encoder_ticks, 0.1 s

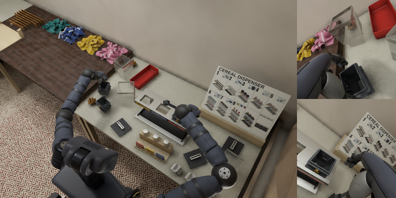R joints 107 36 -94 99 70 -78 68, 600 -121 282, 0 1 -100, 100 -3 0, 76, tips 15 1 124, 24 92 125, 6 92 125, -10 40 66, -21 39 59. L joints 51 52 -25 57 49 -65 7, 645 576 113, -1 0 -100, -95 -31 1, 85, tips 15 3 124, 23 -96 125, 6 -98 125, -10 -40 66, -22 -39 60. Torso joints 614. Base. Camera -66 -384 1337, 49 38 -78, 57 -82 -5
3260,2454,978,3175,2847,1163,2823,76,15,1,124,24,92,125,6,92,125,-10,40,66,-21,39,59,2630,2636,1761,2699,2601,1304,2123,85,15,3,124,23,-96,125,6,-98,125,-10,-40,66,-22,-39,60,614,0,0,2048

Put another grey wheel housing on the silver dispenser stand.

3260,2455,978,3176,2847,1163,2823,77,15,1,124,24,93,125,6,93,125,-10,40,66,-21,39,59,2619,2632,1762,2693,2600,1319,2122,75,15,-2,124,23,-90,125,6,-93,125,-10,-40,66,-22,-39,60,615,0,0,2048
